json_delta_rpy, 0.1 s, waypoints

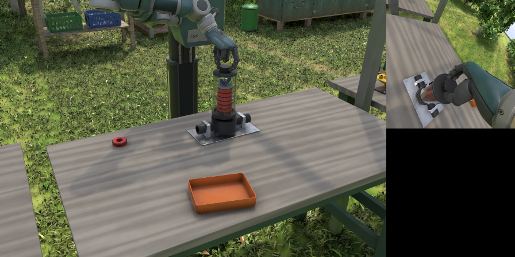R 385 -9 272, 1 1 -100, 80 60 1, 33, tips 12 24 124, 24 71 125, 6 73 125, -10 43 56, -22 42 51. Base. Camera 1605 -614 738, -82 32 -47, 37 93 -1

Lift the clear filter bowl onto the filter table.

{"arm": {"position": {"x": 0.5, "y": 0.1, "z": 48.5}, "rotation": {"roll": 0.2, "pitch": 0.2, "yaw": -0.7}, "grip": 0.20, "thumb": {"thumb_x": 5.0, "thumb_y": 27.0, "thumb_z": -9.0}, "index": {"index_x": -1.7, "index_y": -11.2, "index_z": -2.8}, "middle": {"middle_x": -0.2, "middle_y": -14.3, "middle_z": -4.4}, "ring": {"ring_x": -0.2, "ring_y": 0.3, "ring_z": -0.2}, "little": {"little_x": 0.4, "little_y": 0.0, "little_z": 0.0}}, "base": {"forward": -0.2, "left": -0.2, "turn_left": 0.0}}
